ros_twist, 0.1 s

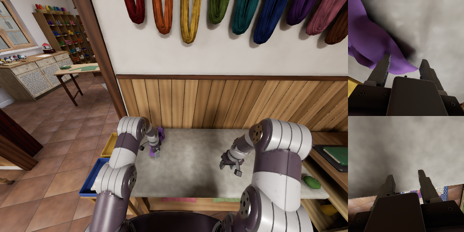R 386 -302 966, 8 1 -100, 0 -100 -1, 50. L 532 142 890, 3 1 -100, -88 -47 -3, 62. Base. Camera 40 10 1629, 78 0 -63, 0 -100 1

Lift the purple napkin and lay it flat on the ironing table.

right_twist: {linear: {x: 0.000, y: 0.000, z: 0.000}, angular: {x: 0.00, y: 0.00, z: 0.00}}
right_gripper: {position: 0.050}
left_twist: {linear: {x: -0.014, y: -0.008, z: -0.008}, angular: {x: 0.00, y: 0.03, z: 0.08}}
left_gripper: {position: 0.069}
cmd_vel: {linear: {x: 0.000, y: 0.000}, angular: {z: 0.00}}
